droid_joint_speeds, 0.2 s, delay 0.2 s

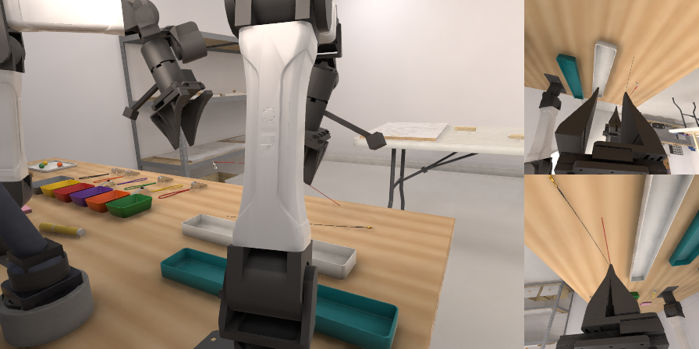R joints 16 15 88 73 70 -80, 391 -186 112, -4 34 -94, -99 -12 0, 0. L joints 36 8 84 71 67 -48, 322 69 179, 0 -48 -88, 100 4 -2, 41. Camera -149 -443 280, 80 54 -25, 55 -84 -5

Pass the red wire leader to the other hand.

[0.36, -0.27, 0.26, -0.16, -0.06, 0.36, 1.00, 0.14, 0.10, -0.07, -0.09, 0.04, 0.08, 0.45]
